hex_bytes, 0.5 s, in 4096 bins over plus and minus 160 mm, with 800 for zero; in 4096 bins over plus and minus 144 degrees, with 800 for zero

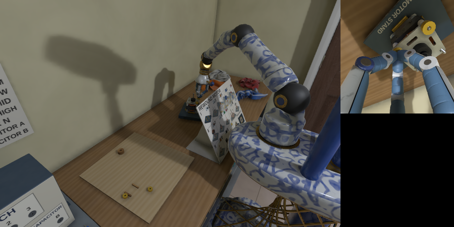R 191 561 1120, -12 99 -5, -99 -12 -1, 0, tips 0 -8 147, 7 3 147, -5 4 146. Base. Camera 681, 0 53 85, 100 0 0

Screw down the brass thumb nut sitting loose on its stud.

7F98058058057FFB7FFFF80081080C7EE7FA7F7814801806800800800
